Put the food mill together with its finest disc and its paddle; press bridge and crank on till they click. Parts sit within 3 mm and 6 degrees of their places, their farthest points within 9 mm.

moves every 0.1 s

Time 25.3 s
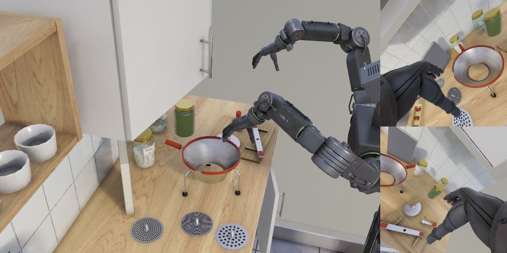C535 R582710663500600500404500527081t513490603i518589604m503590605r489590602l476588586e676684675 L545730561500600500596500474081t513510603i518411604m503410605r489410602l476412586e603691487

R501499499 L501499499
B502503502
B508512506
B515524511
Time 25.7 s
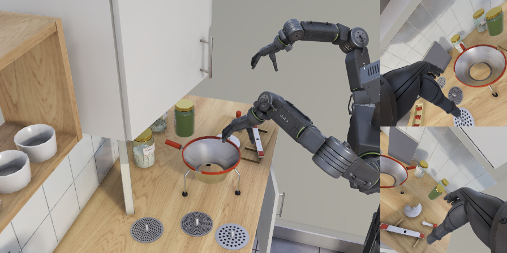C535 R579710661500600499403500525081t513490603i518589604m503590605r489590602l476588586e673684673 L544729558500600499597500475081t513510603i518411604m503410605r489410602l476412586e602691485

B522535516
B527544521
B530550524
B531552525
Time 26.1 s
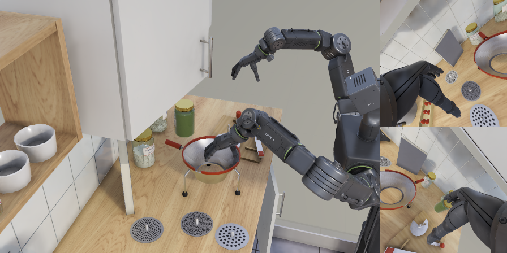C535 R554710635501600500402500519081t513490603i518589604m503590605r489590602l476588586e651684657 L526730531501600500598499481081t513510603i518411604m503410605r489410602l476412586e592691465

B531551524
R507499504 B528547523
B524541520
B519531515
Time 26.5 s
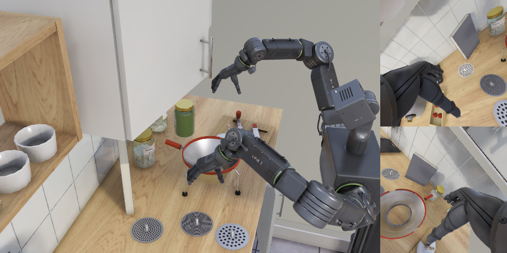C535 R536710613500600500401500513081t513490603i518589604m503590605r489590602l476588586e629684639 L514730507500600500599500487081t513510603i518411604m503410605r489410602l476412586e582691442

B513520509
hold
L504498507
hold
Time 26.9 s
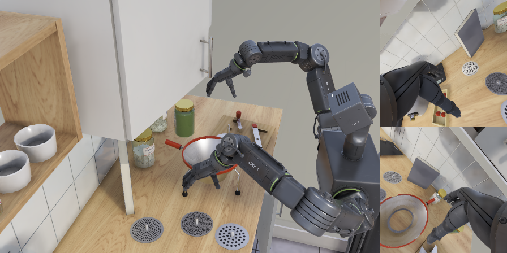C535 R532710608500600500401500512081t513490603i518589604m503590605r489590602l476588586e624685634 L511730501500600500599500488081t513510603i518411604m503410605r489410602l476412586e579690437

hold
hold
hold
hold
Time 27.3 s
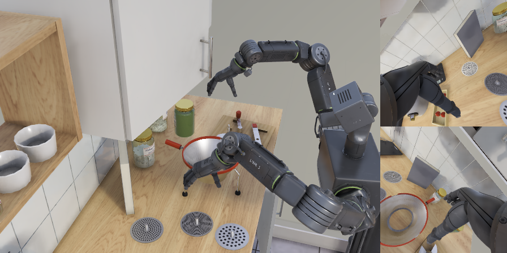C535 R531710608500600500401500512081t513490603i518589604m503590605r489590602l476588586e623684633 L510730501500600500599500488081t513510603i518411604m503410605r489410602l476412586e579691437

hold
hold
hold
hold
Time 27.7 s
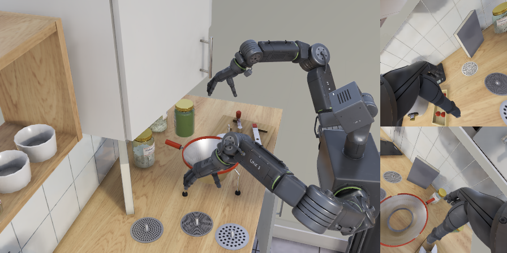C535 R532710608500600500401500512081t513490603i518589604m503590605r489590602l476588586e623684633 L511729502500600500599500488081t513510603i518411604m503410605r489410602l476412586e579691437

hold
hold
hold
Lr500501500
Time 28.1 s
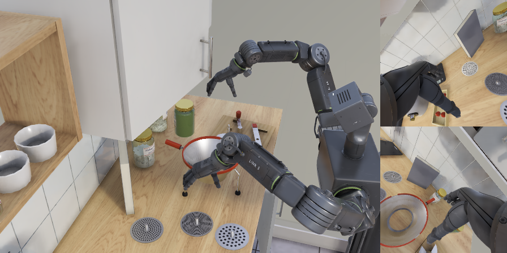C535 R531710608500600500401500512081t513490603i518589604m503590605r489590602l476588586e623684633 L510730501500600500599500488081t513510603i518411604m503410605r489410602l476412586e579691437

Li501500500m501500500r500517501l501507503
Li502500500r501544490l503531505
Lm502500500r502552464l506551488
Lr502535457l505544464
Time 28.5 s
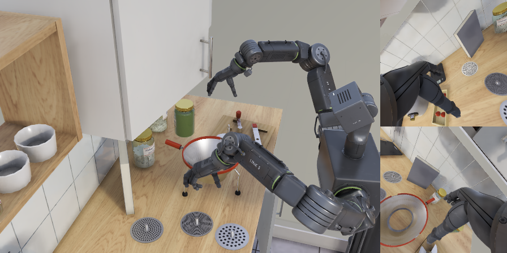C535 R532710608500600500401500512081t513490603i518589604m503590605r489590602l476588586e623684634 L511730501500600500599500488081t513510603i520411604m505410605r491463579l480458583e579691437

Ll504521461
Ll500502478
Ll500499493
L502500500t500498501i500505501m500503500r500499496l500500498
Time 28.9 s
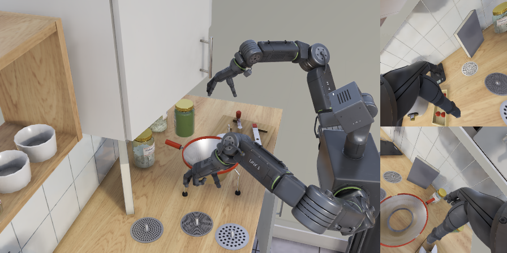C535 R532710608500600500401500512081t513490603i518589604m503590605r489590602l476588586e623684634 L511730501500600500599500488081t513511603i520411604m505411605r492467559l482467551e579691437

L501507504500503500500t500492501i500511501m500508500
L500515508500506500500t500489501i500514501m500512500l500500499
L499526514500509500500t500488500i500512500m500512500
L499534519500512500500t500488500i500511500m500512500
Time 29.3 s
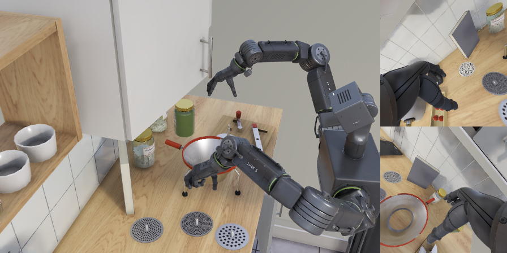C535 R532710608500600500401500512081t513490603i518589604m503590605r489590602l476588586e623684634 L510735504500600500598500482059t513498604i520428606m505424605r492466556l482467550e577692437

L498543524500515500500t500488500i500509500m500512500e482514506
L498549528500517500500t500493500i500504500m500505500e480516508
L498554530501519500500t500495500i500503500m500505500e477519511
L498557531501520500500t500497500i500502500m500502500
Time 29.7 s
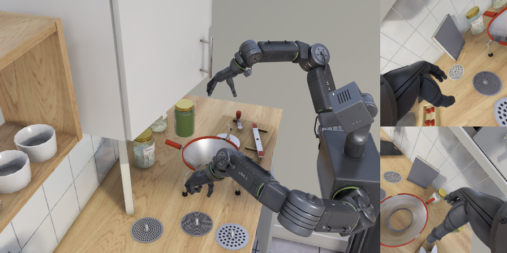C535 R532710608500600500401500512081t513490603i518589604m503590605r489590602l476588586e623684634 L509752514501600499593499463042t513488604i520434606m505433605r492466556l482467550e571697440

L498558531501520500500t500488499i500507499m500506499r500500498l500500499
L498558531501520501500t500499500i500501500m500501500r500500499l501500500
L498557532501520501500i500498500r500500501l500500501e473528520
L498557532501520501500r500500501l500500501e474529522
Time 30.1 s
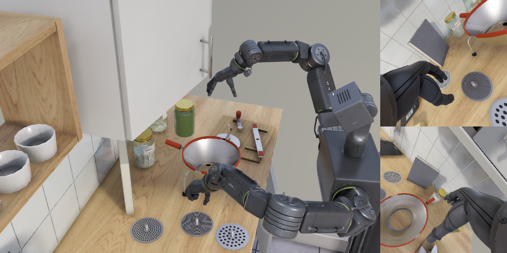C535 R532710608500600500401500512081t513490603i518589604m503590605r489590602l476588586e623684633 L508771524500600500582499442037t513485604i520436605m505435605r492466555l482467550e563706445

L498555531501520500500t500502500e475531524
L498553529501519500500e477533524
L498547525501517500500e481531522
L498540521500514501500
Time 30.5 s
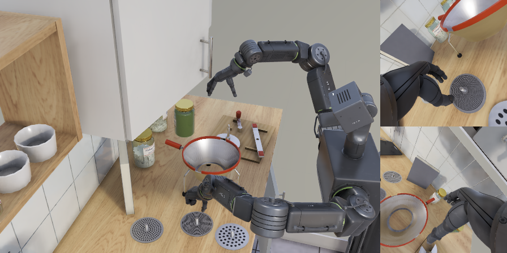C535 R532710608500600500401500512081t513490603i518589604m503590605r489590602l476588586e623684634 L508788534501600500568499426039t513486604i520435605m505435605r492466556l482467550e555716453

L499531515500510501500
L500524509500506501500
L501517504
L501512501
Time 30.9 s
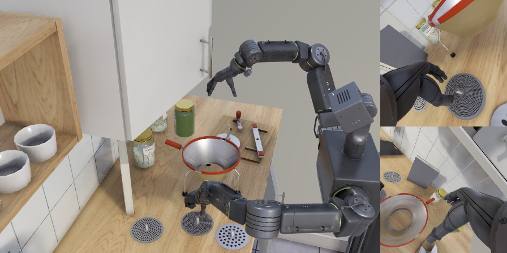C535 R532710608500600500401500512081t513490603i518589604m503590605r489590602l476588586e623685633 L507796538500600500562500422039t513486604i520435605m505435605r492466556l482467550e552722457

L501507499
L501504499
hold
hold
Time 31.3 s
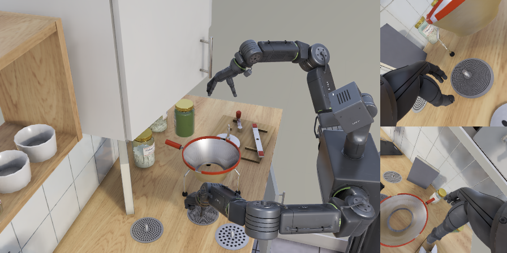C535 R532710608500600500401500512081t513490603i518589604m503590605r489590602l476588586e623685633 L507798538500600500562500422039t513486604i520435605m505435605r492466556l482467550e552723458

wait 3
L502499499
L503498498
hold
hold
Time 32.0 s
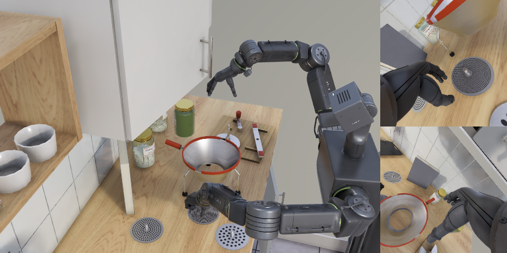C535 R532710608500600500401500512081t513490603i518589604m503590605r489590602l476588586e623685633 L508797537500600500562500422039t513486604i520435605m505435605r492466556l482467550e552723457

hold
hold
L505499508
L509499518501501500500
L514499529
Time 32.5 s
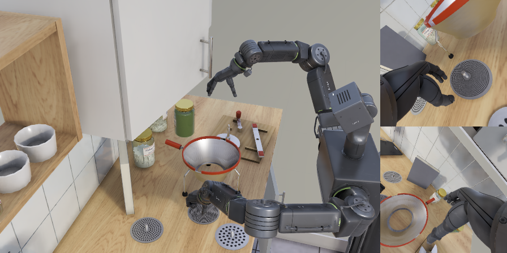C535 R532710608500600500401500512081t513490603i518589604m503590605r489590602l476588586e623685633 L509797541500600500562500421039t513486604i520435605m505435605r492466556l482467550e552723459

L517499534e495497525
L516499532
L514498526
L509499515
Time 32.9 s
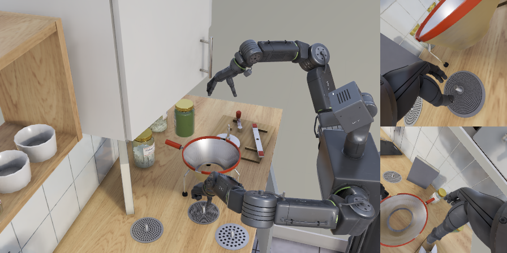C535 R532710608500600500401500512081t513490603i518589604m503590605r489590602l476588586e623684634 L514797551500600500562500421039t513486604i520435605m505435605r492466556l482467550e550722467

hold
hold
hold
hold
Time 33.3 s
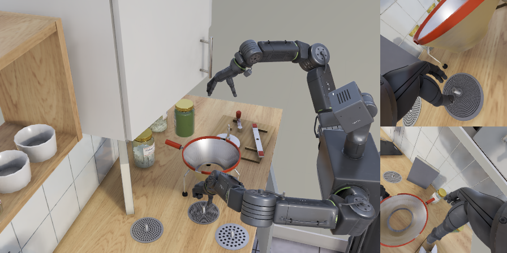C535 R532710608500600500401500512081t513490603i518589604m503590605r489590602l476588586e623684634 L515797552500600500562500421039t513486604i520435605m505435605r492466556l482467550e550722468

hold
L501506499t500497500i500503500m500503500
L501513499t500495500i500505500m500505500
L501521499500499500500t500495500i500505500m500505500
L501525499t500496500i500505500m500505500
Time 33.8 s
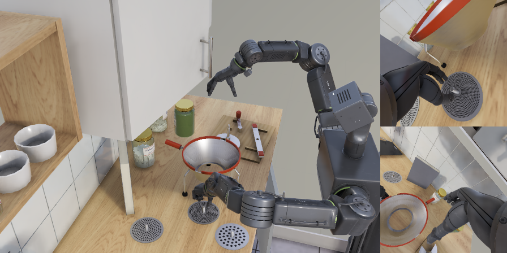C535 R532710608500600500401500512081t513490603i518589604m503590605r489590602l476588586e623684634 L514801552500600500562500421031t513483604i520439605m505439605r492466556l482467550e550724468

L501523499t500496500i500505500m500505500
L501520500500500500500t500496500i500505500m500505500e498511505
L501515500t500496500i500505500m500505500
L502512499t500496500i500505500m500505500
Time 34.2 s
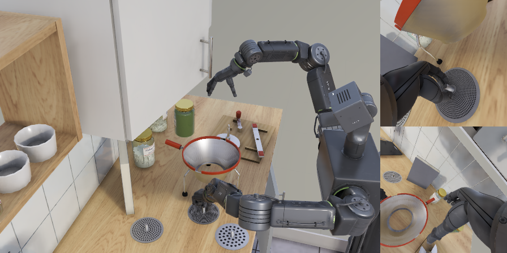C535 R532710608500600500401500512081t513490603i518589604m503590605r489590602l476588586e623684634 L514808552500600500562500422020t513478604i520445605m505445605r492466556l482467550e549729470

L502508499t500496500i500505500m500505500
Lt500496500i500506500m500505500
Lt500495500i500506500m500505500
Lt500495500i500506500m500506500
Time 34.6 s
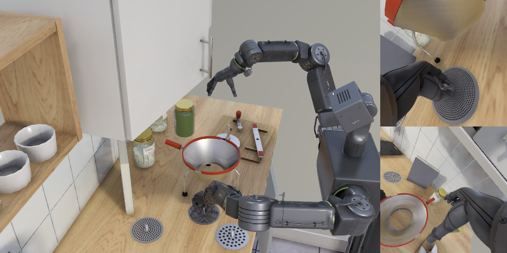C535 R532710608500600500401500512081t513490603i518589604m503590605r489590602l476588586e623684634 L514810552500600500562500422009t513473605i520452606m505452606r492466556l482467550e549730470

Lt500497500i500506500m500506500
Lt500496499i500502499m500502499
Lt500491497i499503498m499503497r500500498l500500498
L501499498i499503498
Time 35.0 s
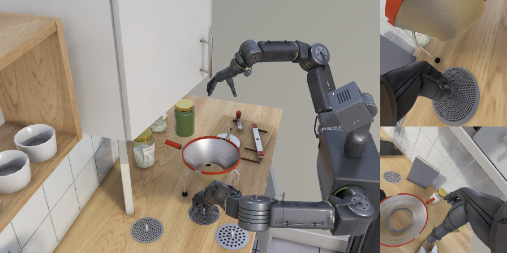C535 R532710608500600500401500512081t513490603i518589604m503590605r489590602l476588586e623684634 L514810552500600500562500422006t513473605i520455606m505454606r492466555l482467550e549730470

L501496498t501492497i499501498m500502498r500500497l501500498
L501492499t501494498i500500499m500502499l501500498
L501488499r500500498
L501485499r500500498l500500498
